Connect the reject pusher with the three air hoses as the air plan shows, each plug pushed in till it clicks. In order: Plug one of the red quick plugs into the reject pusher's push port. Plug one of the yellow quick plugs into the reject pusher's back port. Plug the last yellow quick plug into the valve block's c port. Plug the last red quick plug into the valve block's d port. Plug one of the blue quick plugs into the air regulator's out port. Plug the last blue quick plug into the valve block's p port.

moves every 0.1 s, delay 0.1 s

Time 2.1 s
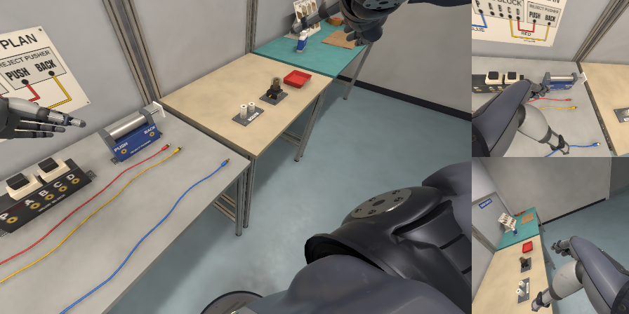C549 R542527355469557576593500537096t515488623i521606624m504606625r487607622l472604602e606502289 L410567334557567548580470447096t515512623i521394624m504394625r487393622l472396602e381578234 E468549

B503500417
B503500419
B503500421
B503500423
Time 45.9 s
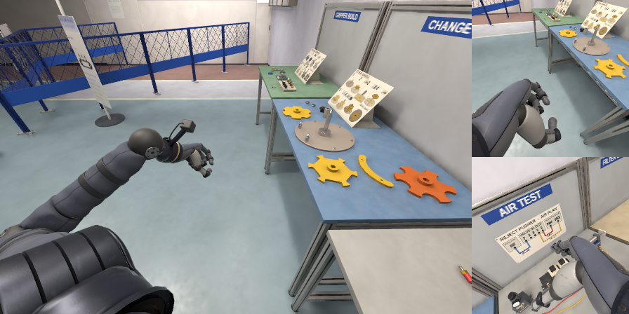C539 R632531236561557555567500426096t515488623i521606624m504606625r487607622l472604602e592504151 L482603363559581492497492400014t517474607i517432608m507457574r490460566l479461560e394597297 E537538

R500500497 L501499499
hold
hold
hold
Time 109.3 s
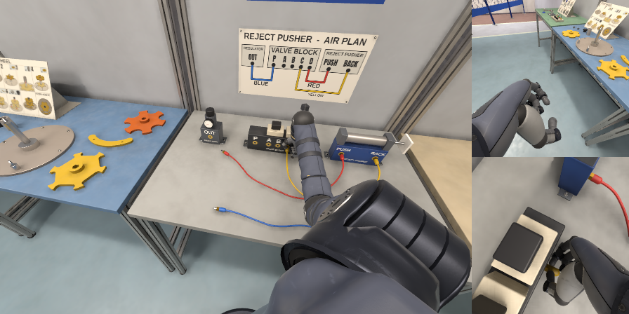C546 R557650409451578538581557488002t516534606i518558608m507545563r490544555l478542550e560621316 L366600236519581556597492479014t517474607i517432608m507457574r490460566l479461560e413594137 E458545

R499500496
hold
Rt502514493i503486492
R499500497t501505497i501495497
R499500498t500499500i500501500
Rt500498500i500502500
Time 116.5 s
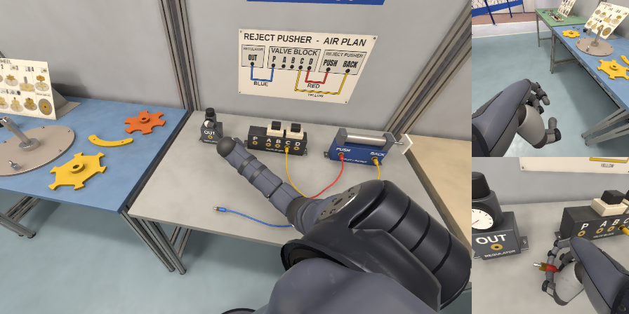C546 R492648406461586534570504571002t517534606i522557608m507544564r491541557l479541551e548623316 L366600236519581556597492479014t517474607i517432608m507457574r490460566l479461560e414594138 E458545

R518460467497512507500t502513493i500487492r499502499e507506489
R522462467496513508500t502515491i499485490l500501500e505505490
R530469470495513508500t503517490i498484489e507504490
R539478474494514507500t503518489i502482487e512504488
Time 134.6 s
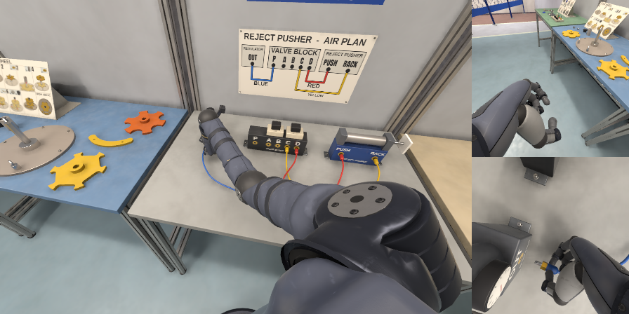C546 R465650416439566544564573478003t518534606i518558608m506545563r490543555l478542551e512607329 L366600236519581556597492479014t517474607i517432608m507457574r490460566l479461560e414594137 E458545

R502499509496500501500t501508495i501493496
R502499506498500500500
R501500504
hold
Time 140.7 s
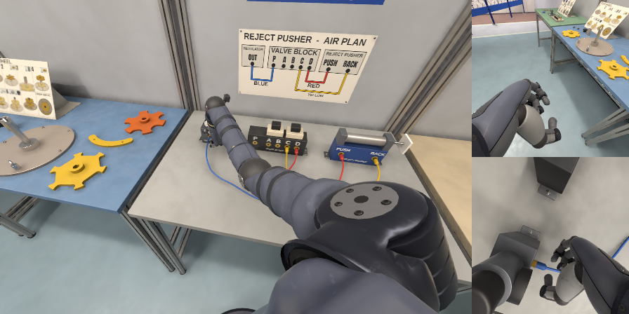C546 R470641419436567537567573483014t517527606i517568608m506543574r490541566l479539559e515603333 L366600236519581556597492479014t517474607i517432608m507457574r490460566l479461560e414594137 E458545

R501472487511479496500
R504473485511479496500
R508476483511479496500
R512479480511478496500
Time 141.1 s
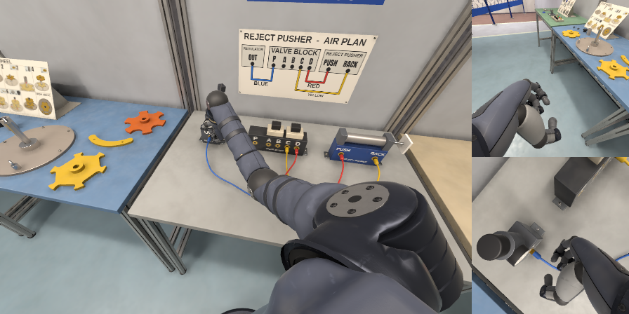C546 R471630414431566529571569512014t517527606i517568608m506543574r490540566l479539560e522610330 L366600236519581556597492479014t517474607i517432608m507457574r490460566l479461560e414594137 E458545

R517482477511478496500
R519484475511479497500
R521485474510479497500e538510491
R521484474510478496500
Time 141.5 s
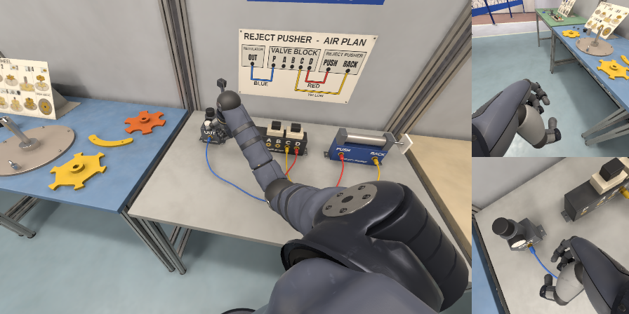C546 R478621403427567516564559549014t517527606i517568608m506543574r490540566l479539560e535616325 L366600236519581556597492479014t517474607i517432608m507457574r490460566l479461560e414594137 E458545

R521484475511478496500
R520485475511479496500
R520485474511479496500
R521484474511478496500
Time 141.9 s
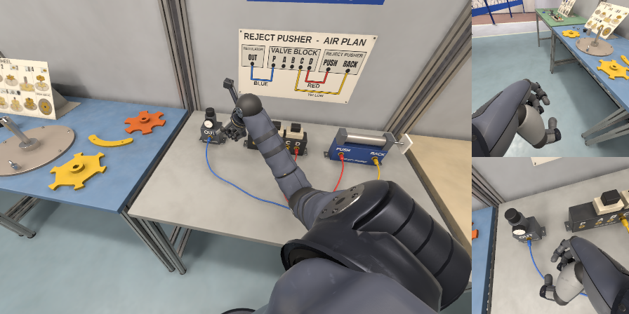C546 R486615393428569505550546573014t517527606i517568608m506543574r490540566l479539560e552619321 L366600236519581556597492479014t517474607i517432608m507457574r490460566l479461560e414594137 E458545

R521484474511478496500
R521485474511479496500
R520485474510479496500
R520485474510479496500
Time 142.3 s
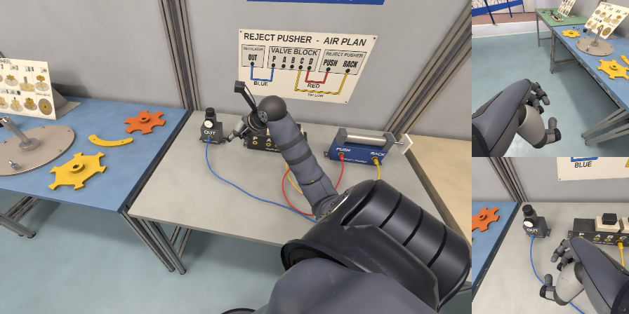C546 R496607379433574494522527594014t517527606i517568608m506543574r490540566l479539560e567618316 L366600236519581556597492479014t517474607i517432608m507457574r490460566l479461560e414594137 E458545

R518486476510480497500
R515488479508483497500
R511491485506488498500
R507494491504492499500
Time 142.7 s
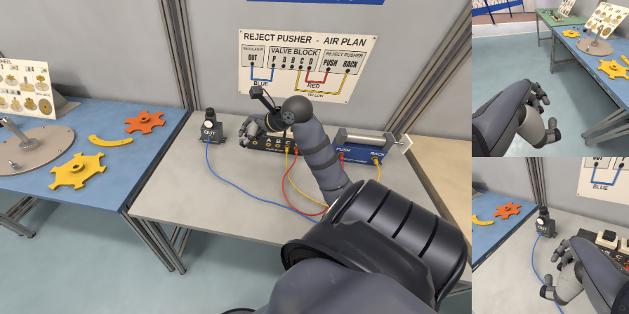C546 R504602369441579487495512599014t517527606i517568608m506543574r490540566l479539560e577617311 L366600236519581556597492479014t517474607i517432608m507457574r490460566l479461560e414594138 E458545

R504497495502495499500
hold
hold
hold
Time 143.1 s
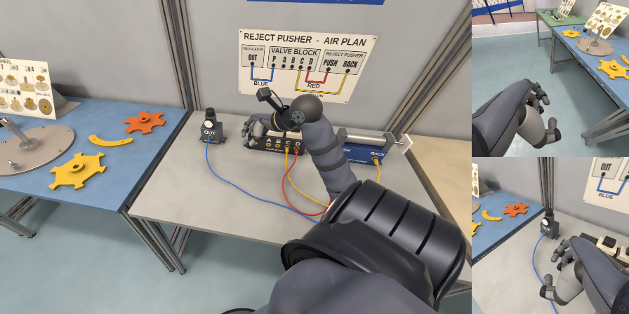C546 R507600366443581486487508599014t517527606i517568608m506543574r490540566l479539560e580616309 L366600236519581556597492479014t517474607i517432608m507457574r490460566l479461560e414594138 E458545

B499500494
B496500483
B492500467
R502500500 L502499501 B489500453
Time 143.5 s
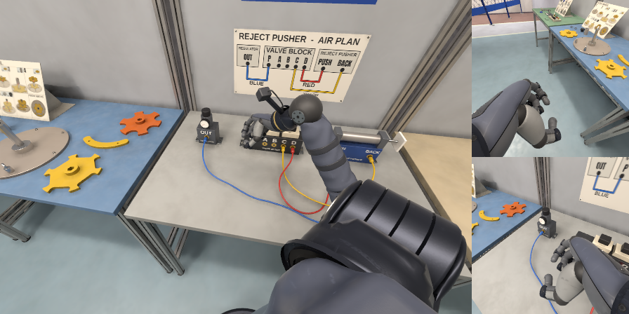C546 R507600366443581485487509599014t517527606i517568608m506543574r490540566l479539560e580616309 L366600236519581556597492479014t517474607i517432608m507457574r490460566l479461560e414594137 E458545

R503500499 B487501442
R503500500 L501499501 B485501434
B484501429
B484501426
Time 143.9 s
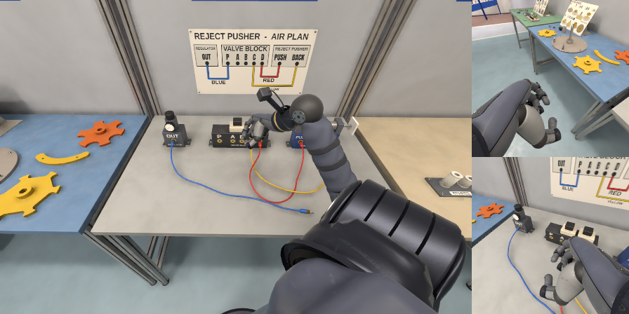C546 R507600366443581485487509599014t517527606i517568608m506543574r490540566l479539560e577616311 L366600236519581556597492479014t517474607i517432608m507457574r490460566l479461560e415593136 E458545

B484501426
B484501430
B485501438
B488501448
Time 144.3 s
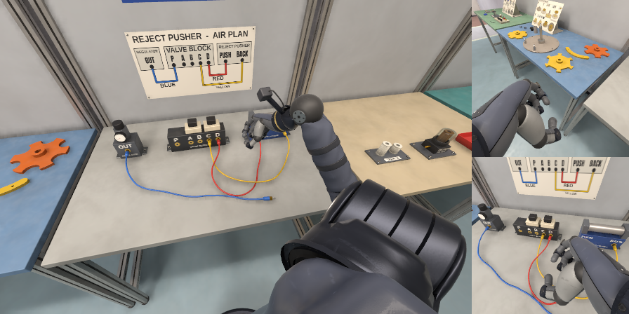C546 R507600366443581485487509599014t517527606i517568608m506543574r490540566l479539560e577616311 L366600236519581556597492479014t517474607i517432608m507457574r490460566l479461560e414593136 E458545

B491501460
R498500500 B494500474
R497500500 L499501499 B497500489
R497500500 L499500498 B502500492
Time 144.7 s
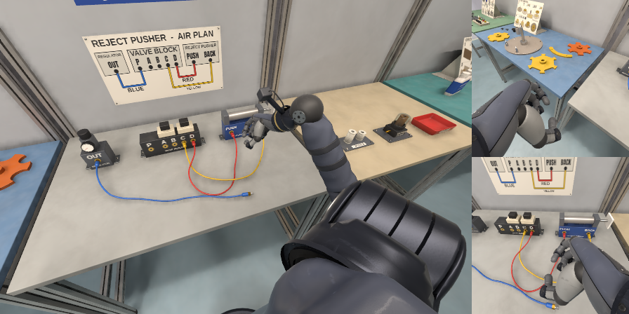C546 R507600366443581485487509599014t517527606i517568608m506543574r490540566l479539560e579616309 L366600236519581556597492479014t517474607i517432608m507457574r490460566l479461560e413593137 E458545

B508500482
R500500501 L499501502 B515500466
B521499453
R500502503 B525499442
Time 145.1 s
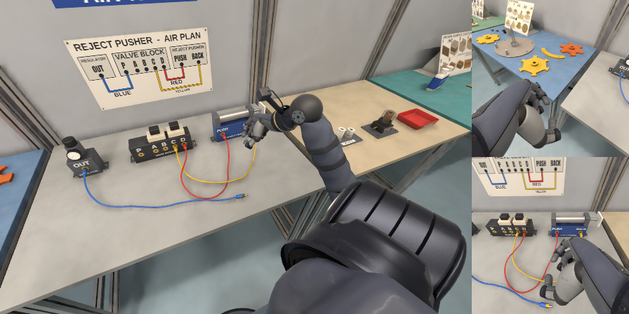C545 R507600366443581486487508599014t517527606i517568608m506543574r490540566l479539560e579616310 L366600236519580556597492479014t517474607i517432608m507457574r490460566l479461560e416594136 E458545

L500500503 B527499434
R501500500 B529498430
B530498428
B529498432
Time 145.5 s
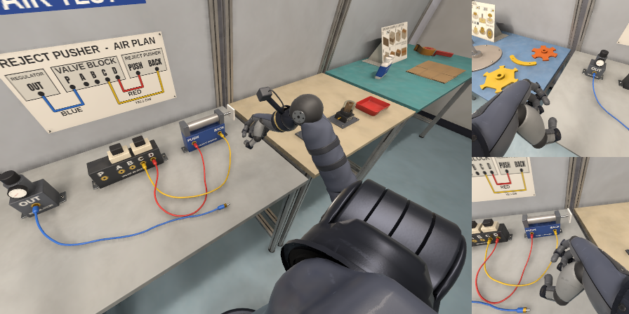C545 R507600366443581485487509599014t517527606i517568608m506543574r490540566l479539560e578616310 L366600237519581556597492479014t517474607i517432608m507457574r490460566l479461560e417594134 E458545

B526499439
B522499448
L501499498 B517499459
L501499497 B511500473
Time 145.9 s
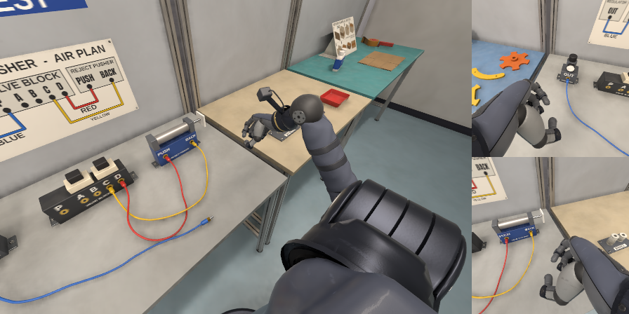C546 R507600366443581485487509599014t517527606i517568608m506543574r490540566l479539560e579616309 L366600236519581556597491479014t517474607i517432608m507457574r490460566l479461560e416593135 E458545

R500499499 B505500489
L501500497
R499499498
hold
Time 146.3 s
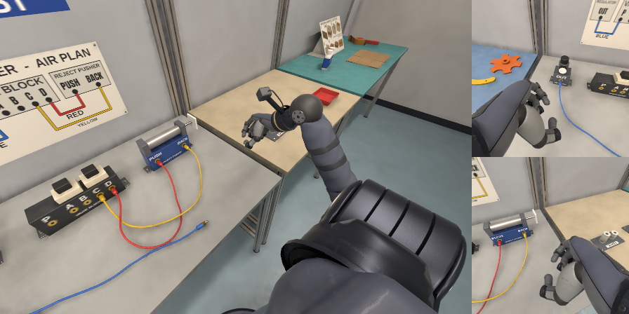C546 R507600366443581485487509599014t517527606i517568608m506543574r490540566l479539560e580616309 L366600236519581556597492479014t517474607i517432608m507457574r490460566l479461560e413594138 E458545

hold
hold
E507501
E529503
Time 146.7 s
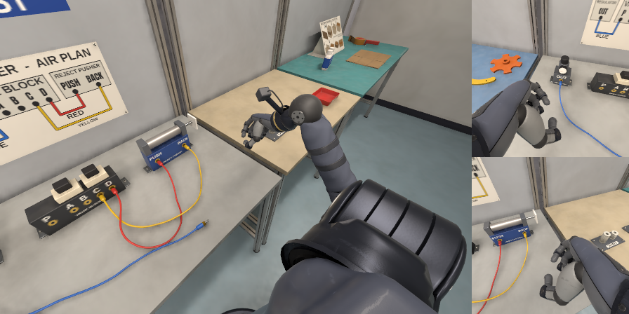C546 R507600366443581485487509599014t517527606i517568608m506543574r490540566l479539560e580616309 L366600236519581556597492479014t517474607i517432608m507457574r490460566l479461560e414594137 E458545

E561507
E592510
E610512
E610512
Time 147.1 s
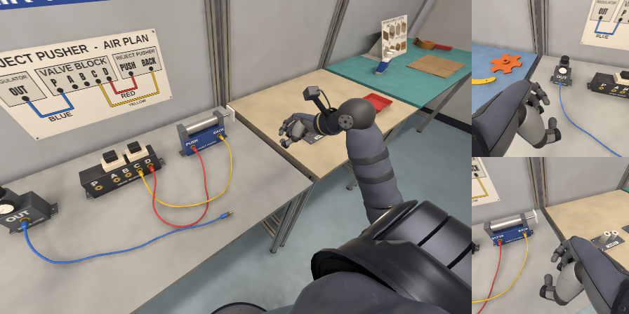C547 R535599362441581497507509599014t517527606i517568608m506543574r490540566l479539560e594616292 L370600264530581551591492459014t517474607i517432608m507457574r490460566l479461560e396593158 E470547

E590510
E557506
hold
hold
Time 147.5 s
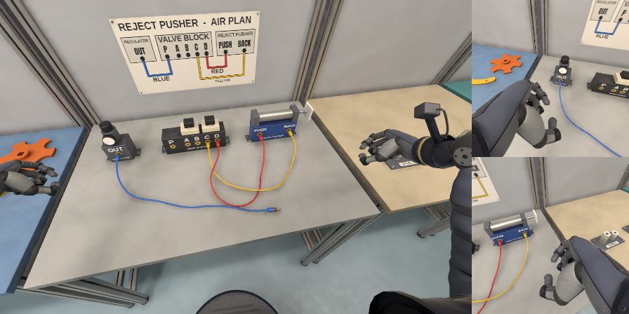C550 R586599337445581522548509587014t517527606i517568608m506543574r490540566l479539560e612615249 L396599316549581534566492425014t517474607i517432608m507457574r490460566l479461560e376592209 E494549

hold
hold
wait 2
L506503503500501500500
L513506507500502501500
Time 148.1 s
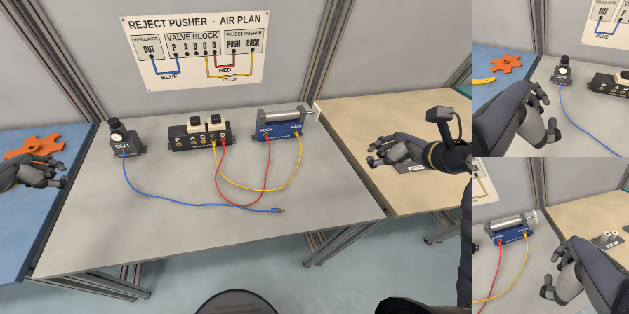C550 R589599336446581523550509586014t517527606i517568608m506543574r490540566l479539560e612615246 L398599319549581533564492424014t517474607i517432608m507457574r490460566l479461560e376592212 E495549

L523509512500503502500
L533513517500505502500
L540516521500506502500
L544516522500506502500e492493536
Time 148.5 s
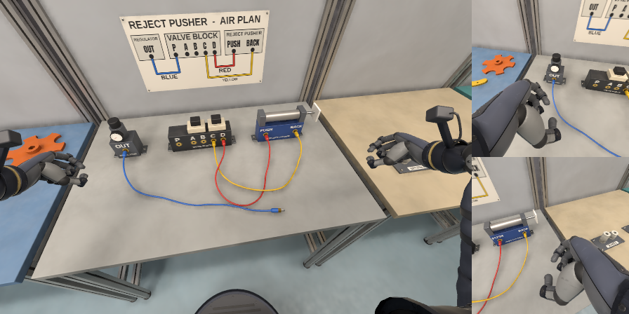C550 R589599336446581523550509586014t517527606i517568608m506543574r490540566l479539560e612615246 L408603324549582530560493421014t517474607i517432608m507457574r490460566l479461560e373589217 E495549

L548516520500506502500e504513541
L552517519501506502500
L557516516501506502500
L559515511500506501500
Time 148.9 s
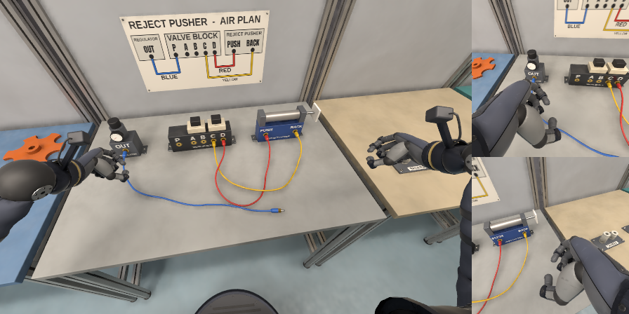C550 R589599336446581523550509586014t517527606i517568608m506543574r490540566l479539560e612615246 L428611332549583525553495415014t517474607i517432608m507457574r490460566l479461560e374593235 E495549

L560514506500506501500
L559515501500505502500
L559515496500505502500
L558515491500506502500
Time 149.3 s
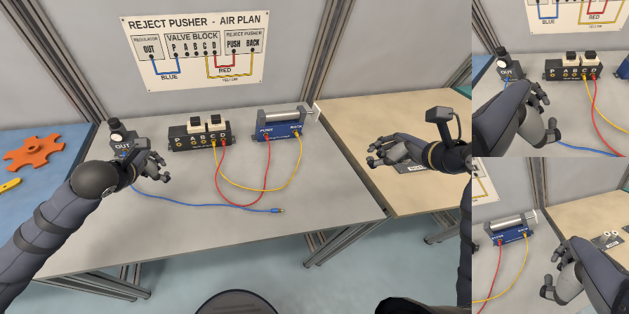C550 R589599336446581523550509586014t517527606i517568608m506543574r490540566l479539560e612615246 L454617335549585521546496411014t517474607i517432608m507457574r490460566l479461560e389609251 E495549

L556515486500506502500e535521516
L555516481500506502500e534519511
L554517479500506502500e534518507
L553518479500506502500e535517505
